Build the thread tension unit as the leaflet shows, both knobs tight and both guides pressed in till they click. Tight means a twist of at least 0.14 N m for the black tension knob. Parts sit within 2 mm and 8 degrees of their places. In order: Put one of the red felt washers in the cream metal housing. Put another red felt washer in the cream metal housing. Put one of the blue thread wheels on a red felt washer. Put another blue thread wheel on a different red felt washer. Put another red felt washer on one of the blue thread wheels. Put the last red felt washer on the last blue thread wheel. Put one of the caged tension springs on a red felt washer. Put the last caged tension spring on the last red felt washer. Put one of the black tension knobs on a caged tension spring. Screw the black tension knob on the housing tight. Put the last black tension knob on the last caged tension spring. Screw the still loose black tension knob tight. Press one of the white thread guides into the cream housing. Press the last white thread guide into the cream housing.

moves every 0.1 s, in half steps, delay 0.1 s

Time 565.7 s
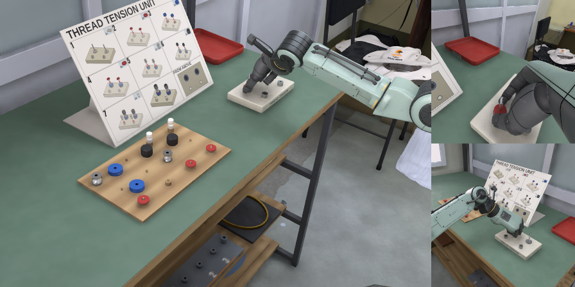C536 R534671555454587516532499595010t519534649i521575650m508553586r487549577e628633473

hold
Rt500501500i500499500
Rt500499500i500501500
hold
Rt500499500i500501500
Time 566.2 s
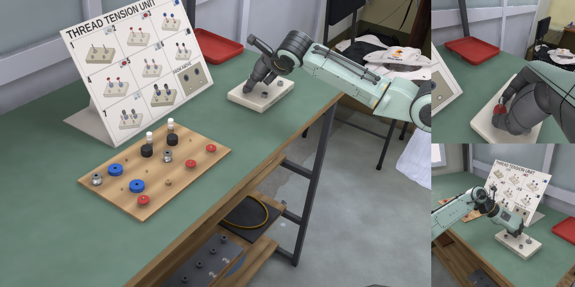C536 R534671555454587516532499595011t519534649i521575650m508553586r487549577e628633473

Rt500499500i500501500
Rt500498500i499502500
Rt500495500i499506500
Ri499507500m500500502r500500502
Rt500498500
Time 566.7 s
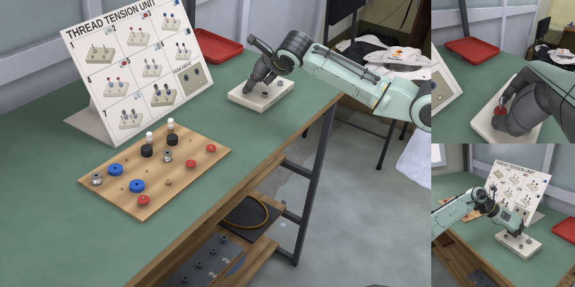C536 R534671555454587516532499595017t519530649i520579650m508553586r487549577e628633473

Rm500500502r500500502
Rm500500502
Rr500500501
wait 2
R500486500
R500468498
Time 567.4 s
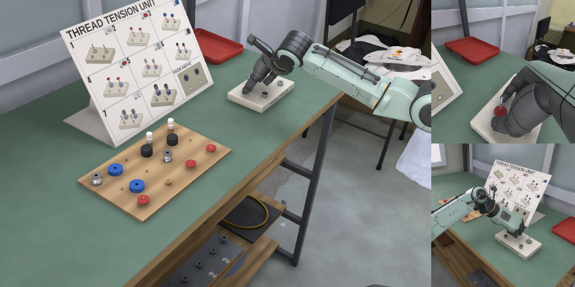C536 R534670555454587516532499595020t519529649i520583650m508553589r487549580e628633473

R499446494500496500500
R496428489500492500500
R490428468498488500500
R482442440498484498500
R474470420500482498500
